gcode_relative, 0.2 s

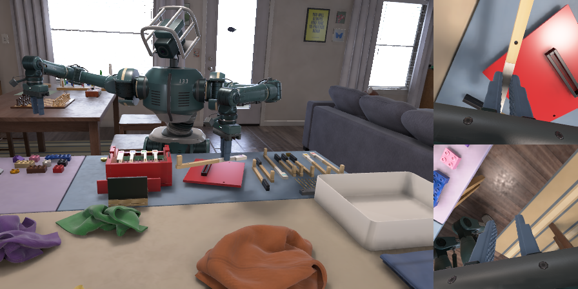R 217 -569 176, -1 0 -100, -43 -90 0, 28. L 530 265 123, 2 0 -100, -85 -53 -2, 12. Base. Camera 1622 260 507, -95 -2 -30, -4 100 4

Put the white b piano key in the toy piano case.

T2 G91 G1 X-19.5 Y-50.6 Z8.8 A-0.1 B0.0 C9.0 S0.0
